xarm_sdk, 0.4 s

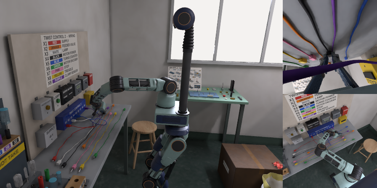R 568 -236 28, 0 -77 -64, 100 -1 0, 15. Base. Camera 44 1430 744, 11 -95 -30, -99 -12 2
arm.set_servo_cartesian([568.3, -236.1, 27.5, 179.7, 49.9, 89.3])
arm.set_gripper_position(91)
base.move(0.0, 0.0, 0.0)

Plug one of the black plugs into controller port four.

arm.set_servo_cartesian([568.4, -236.0, 41.5, 179.7, 49.9, 90.8])
arm.set_gripper_position(0)
base.move(0.1, 0.0, 0.0)
